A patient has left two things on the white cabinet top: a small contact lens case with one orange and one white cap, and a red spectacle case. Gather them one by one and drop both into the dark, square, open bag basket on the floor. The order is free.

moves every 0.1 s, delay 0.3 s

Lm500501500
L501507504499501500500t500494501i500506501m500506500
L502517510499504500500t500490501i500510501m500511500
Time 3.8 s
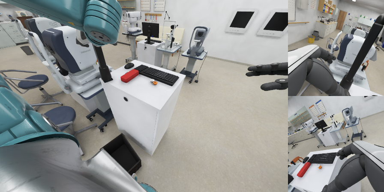C543 R571534302420542543553514584096t515488623i521606624m504606625e616562211 L453529360505552585600502493096t515512623i521394624m504394625e412485299

L503530517497507501500t500489503i500507502m500505500
L504541524496510501500t500498500i500501500
L505546527495513501500t500499500i500501500m500501500
L505547528495514501500t500487501i500509501m500506500
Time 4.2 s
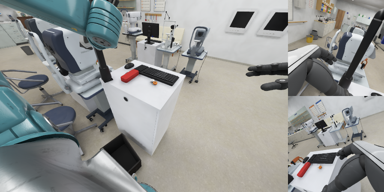C543 R571534302420542543553514584096t515488623i521606624m504606625e616562211 L454534363508554584599502489087t515504624i521403626m504402625e412486301

L504547528494515502500t500501499i500500499m500503500
L503547529494515502500t500496500i500502500m500502500
L503547530494515501500t500487500i500508500m500505500
L502547531495514501500t500503499i500499499m500499500
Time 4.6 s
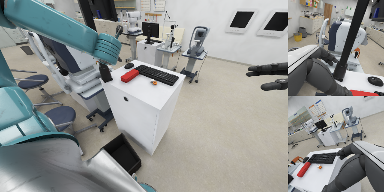C543 R571534302420542544553514584096t515488623i521606624m504606625e617562211 L457553374521560577596502472076t515497626i521407627m504405625e411494310

L500543531495513501500i500496499
L499537529496511501500m500497500
L496527524497509501500
L493518520498506501500
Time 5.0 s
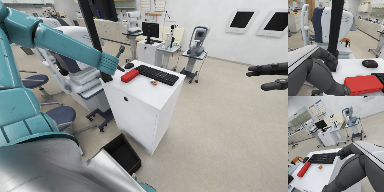C543 R571534302420542544553514584096t515488623i521606624m504606625e617562211 L459573386535567566588501452071t515494625i521409626m504407625e408505317

L493508514499504500500
L496503506
hold
hold
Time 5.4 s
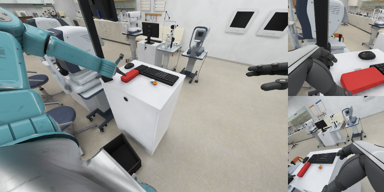C543 R571534302420542544553514584096t515488623i521606624m504606625e616562211 L457583394541570559582500443082t515501624i521405625m504405625e407512321

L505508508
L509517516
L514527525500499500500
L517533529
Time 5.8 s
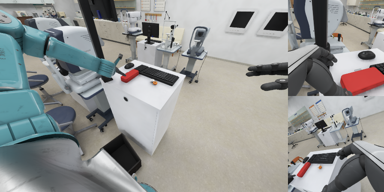C543 R571534302420542543553514584096t515488623i521606624m504606625e616562211 L456584396542570558581500442082t515502624i521405625m504405625e406513321

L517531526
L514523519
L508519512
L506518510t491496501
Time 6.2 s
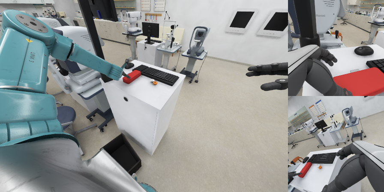C543 R571534302420542544553514584096t515488623i521606624m504606625e616562211 L462594405541570558582500442082t515502624i521405625m504405625e417518329

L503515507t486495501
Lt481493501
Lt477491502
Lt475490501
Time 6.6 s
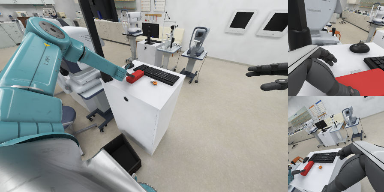C543 R571534302420541544553514584096t515488623i521606624m504606625e617562212 L466599412544568558581498442087t530507623i521405625m504405625e425522334

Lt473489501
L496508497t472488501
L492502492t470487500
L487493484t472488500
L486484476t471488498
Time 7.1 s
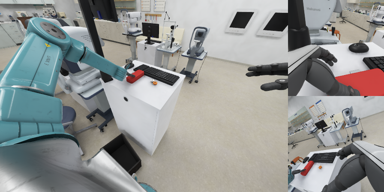C543 R571534302420541544553514584096t515488623i521606624m504606625e616562212 L467599412545568558581496442087t530507623i521405625m504405625e425522334

L492480474t476491497
L502479476
L510482480t504504500
L513488486t515508502
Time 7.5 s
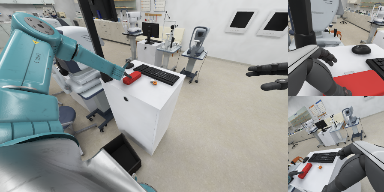C543 R571534302420541543553514584096t515488623i521606624m504606625e617562211 L464594406543569558582497443077t510497625i521405625m504405625e418518330

L510494492t516508502
L505498497t511505501
Lt506503500
hold
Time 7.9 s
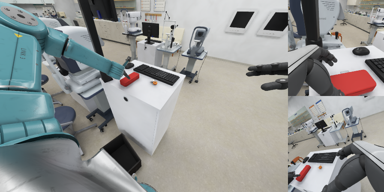C543 R571534302420542543553514584096t515488623i521606624m504606625e616562211 L466587398541570559582500442076t503496623i521405625m504405625e416514327

L500500500t501501500
L499501499
L494504496500501500500e494499497
L489511494499502501500
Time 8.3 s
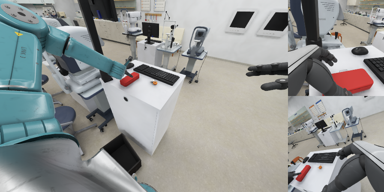C543 R571534302420542543553514584096t515488623i521606624m504606625e616562211 L468587397541570559582500442082t515502624i521405625m504405625e417513327

L490523497499504501500
L495531504499504501500
L501529509499503500500
L507520511
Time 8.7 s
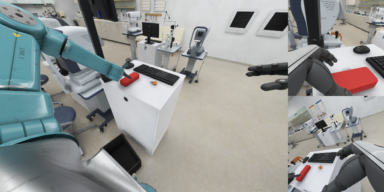C543 R571534302420542543553514584096t515488623i521606624m504606625e617562211 L465590395542570557580500441082t515502624i521405625m504405625e415514327

L507512509
L505508506
L503505503
hold
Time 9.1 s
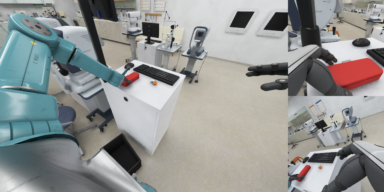C543 R571534302420542544553514584096t515488623i521606624m504606625e616562211 L466601399544571555578500438082t515502624i521405625m504405625e418520330

hold
hold
Lt500495500i500506500m500505500
hold
Lt500495500i500506500m500505500
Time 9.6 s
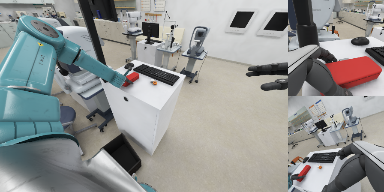C543 R571534302420542544553514584096t515488623i521606624m504606625e616562211 L467602400544571555578500438082t515502624i521405625m504405625e421521332

Lt500496500i500506500m500505500
Lt500495500i500506500m500505500
Li500506500m500505500
Lt500496500i500506500m500505500
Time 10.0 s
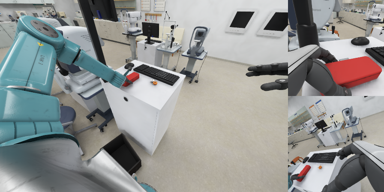C543 R571534302420542543553514584096t515488623i521606624m504606625e616562211 L467602400544571555578500438071t515497624i521411625m504410625e421521332

Lt500496500i500505500m500505500
Lt500501500i500500501m500505500
Lt500501500i500499500m500505500
Lt500494500i500504500m500501500
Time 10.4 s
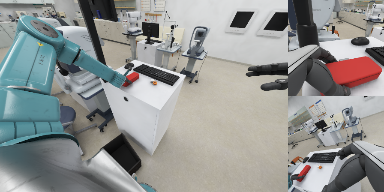C543 R571534302420542543553514584096t515488623i521606624m504606625e616562211 L467602400544571555578500438060t515493624i521418625m504416625e421521332

Lt501482499i500511499m500503499
Lt501472496i500517497m500506498
Lt502472496i499517497m500508498
L499496499t502472496i499519497m500510498
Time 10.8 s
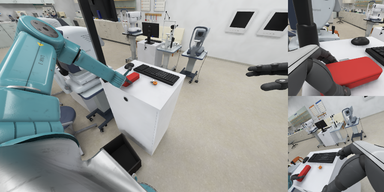C543 R571534302420542543553514584096t515488623i521606624m504606625e616562211 L467602400544571555578500438059t515493624i521419626m504419626e421521332

L498488498
L496477495m500510498
L494465493
L494462492
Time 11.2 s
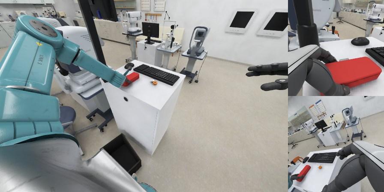C543 R571534302420542543553514584096t515488623i521606624m504606625e616562211 L467601399544571555578500438056t515491624i521420625m504419625e420520331

L495467493
L496478495
L498490498
hold
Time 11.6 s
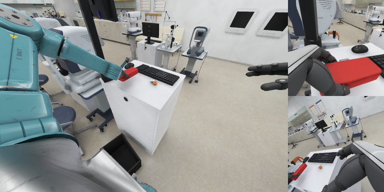C543 R571534302420542543553514584096t515488623i521606624m504606625e617562211 L465589397544571555578500438056t515491624i521420625m504419625e413514326

hold
L492500491500497500500
L483501480500493500500
L474502468500489500500e482502488
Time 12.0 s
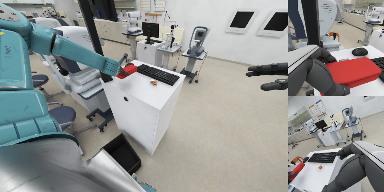C543 R571534302420542543553514584096t515488623i521606624m504606625e616562211 L464583396544571555578500438056t515491624i521420625m504419625e410512323

L467504461500486500500e480502485
L465507458500484500500e482502486
L464511458500483500500e486503489
L464515460500482501500e491504494
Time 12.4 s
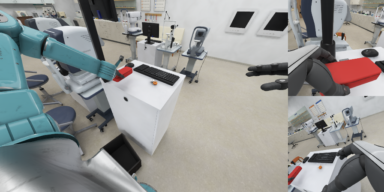C543 R571534302420542543553514584096t515488623i521606624m504606625e617562211 L457584388539571559584500445056t515491624i521420625m504419625e406513320

L465519461500482501500e493508498
L466523462499481500500e494515501
L467527464499480500500e493522504
L468531466500480500500
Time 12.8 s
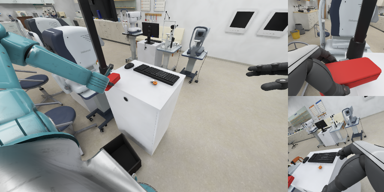C543 R571534302420542543553514584096t515488623i521606624m504606625e617562211 L441588371524571566594500466056t515491624i521420625m504419625e399514315

L469534468500480501500
L471537470500480501500
L473540473500480500500
L474543475500481500500
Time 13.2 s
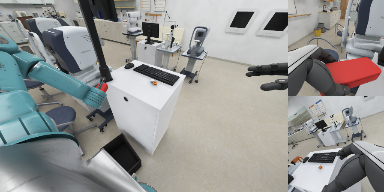C543 R571534302420542543553514584096t515488623i521606624m504606625e616562211 L427599357505571570600499493056t515491624i521420625m504419625e396523316

L476545477499481500500
L478546479499482500500
L479547482500482500500e497546481
L481549484500483500500e503539487
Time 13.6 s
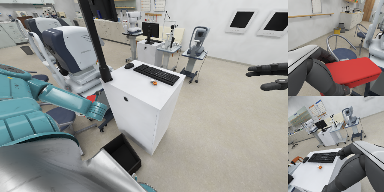C543 R571534302420542543553514584096t515488623i521606624m504606625e617562211 L413618344483571568597500525056t515491624i521420625m504419625e390544313

L483549486500484500500e507532493
L485545488500486500500t501472495e509527496
L487540490500488500500e510522499
L491532492500491500500e509516501
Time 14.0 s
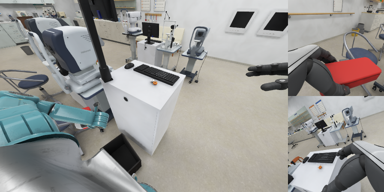C543 R571534302420542543553514584096t515488623i521606624m504606625e617562211 L404639336466572561587500549056t515491624i521420625m504419625e388564305

L494523495500494499500e507510502
L497512498e504504502
hold
L500499500500500500500
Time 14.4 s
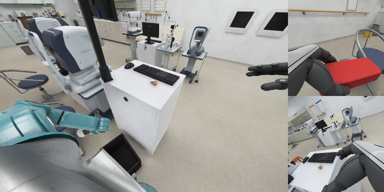C543 R571534302420542544553514584096t515488623i521606624m504606625e616562211 L398654332456571555578500562056t514491624i521420625m504419625e392574304

hold
hold
R500501500 L500501500
R500505500e501504500 L500504500e500504501
R501510501e502508500 L500509500e501508502
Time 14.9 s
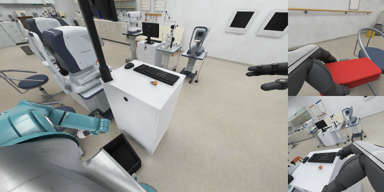C543 R571534302420542543553514584096t515488623i521606624m504606625e616562211 L398656332456572554577500563056t514491624i521420625m504419625e393575305

R501514501e503513501 L500513500e501512504
R500517501e504517502 L500517500e501515505
R500522500e505521502 L500521500499500500500e502519505
R501526501e505524501 L500525500e503522504
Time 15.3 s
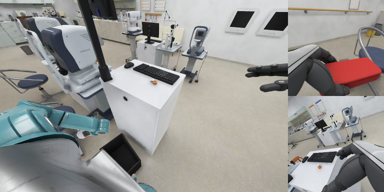C543 R571535302420542544553514584096t515488623i521606624m504606625e616561210 L397657331456572554577500563056t514491624i521420625m504419625e393574304

R501528501e505525500 L500527500e504523504
R500526500e505524501 L500525499e503522504
R500523500499500501500e505523503 L500522500e502520505
R500521500e505522504 L500521500500500501500e502519505
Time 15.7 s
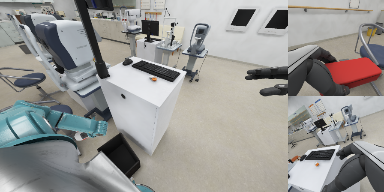C543 R569536299420542544553514584096t515488623i521606624m504606625e616561207 L395657328456572553577501563056t514491624i521420625m504419625e392573303

R500521500e505522503 L500521500e502519505
R500521500e505521504 L500520500e502518505
R500521500e505522504 L500521500e502517505
R501521501e505521504 L500520500e502517505
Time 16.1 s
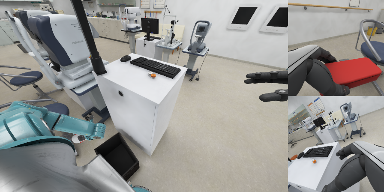C543 R567536296420541543553515584096t515488623i521606624m504606625e616562205 L393658325455572553577501563056t514491624i521420625m504419625e391574302

R501520500e506520504 L500519500e501517505
R500521500e506522504 L500521500t503472496e502518506
R500521500e506522505 L500521499e502518506
R500521500e506522505 L500521500e502518506
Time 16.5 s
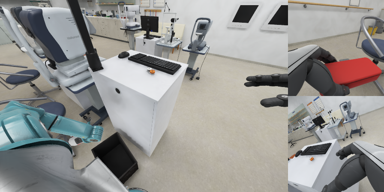C543 R564536293420541543553515584096t515488623i521606624m504606625e615563203 L390658321455572553577501563056t514491624i521420625m504419625e389573301

R500522500e506523505 L500522500e503519506
R500523500e506523505 L500523500e503519506
R500523500e506523505 L500522500e503519507
R500521500e506523506 L500521500e503518507
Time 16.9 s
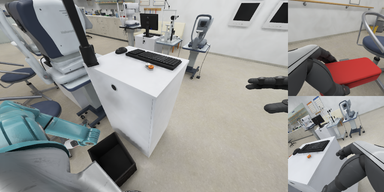C543 R561535288420541543553515584096t515488623i521606624m504606625e615561200 L387657316455572553577501563056t515491624i521420625m504419625e387569298

R500520500e506522506 L500521500e503518507
R499521500e506522505 L500521500e503518506
R499521500e506521505 L500520500e503517506
R500520499e506520505 L500519500e503517506
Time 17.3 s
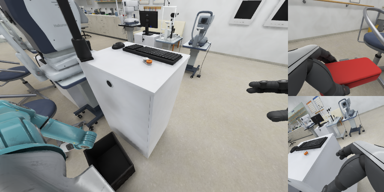C543 R558535284420541543553515584096t515488623i521606624m504606625e614561198 L383656312455572553577501563056t515491624i521420625m504419625e385568297

R500520499e506520505 L500520500e503517506
R500519500e506520506 L500520500e503517507
R499518499e506519507 L501519500e503517507
R499517499e507518508 L501517500e503515508
